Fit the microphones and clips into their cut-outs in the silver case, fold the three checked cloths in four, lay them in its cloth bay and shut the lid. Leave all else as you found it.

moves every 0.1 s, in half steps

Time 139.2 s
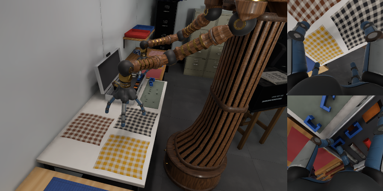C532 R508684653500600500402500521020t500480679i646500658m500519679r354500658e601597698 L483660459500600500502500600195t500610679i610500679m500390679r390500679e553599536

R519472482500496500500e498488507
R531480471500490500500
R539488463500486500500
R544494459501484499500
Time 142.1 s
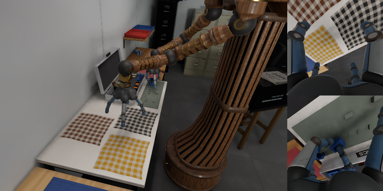C532 R533696630500600500401500488020t500480679i646500658m500519679r354500658e609602697 L483660459500600500502500600195t500610679i610500679m500390679r390500679e553599536

R503506497
R503502497
R501500499
hold
hold
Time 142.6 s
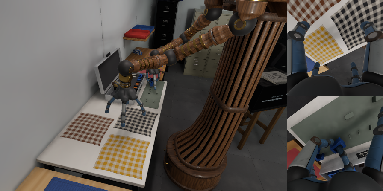C532 R533697630500600500401500488020t500480679i646500658m500519679r354500658e609603697 L483660459500600500502500600195t500610679i610500679m500390679r390500679e553599536

hold
Rt500507500m500495500
hold
Rt500507500m500495500
Rt500507499m500495500
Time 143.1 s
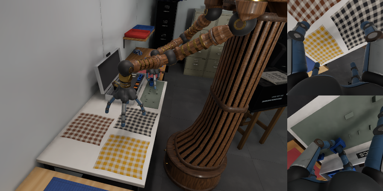C532 R533697630500600500401500488008t500487679i646500658m500515679r354500658e609603697 L483660459500600500502500600195t500610679i610500679m500390679r390500679e553599536

Rt500507498m500495499
Rt500510496m500495499
Rt500512495m500495499
Rt500513495
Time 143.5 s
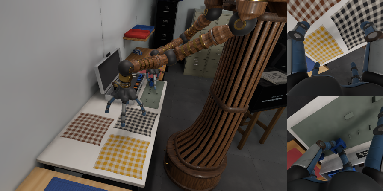C532 R533697630500600500401500488005t500492679i646500658m500517682r354500658e609602697 L483660459500600500502500600195t500610679i610500679m500390679r390500679e553599536

Rt500512494m500492497
hold
Rt500505495
hold
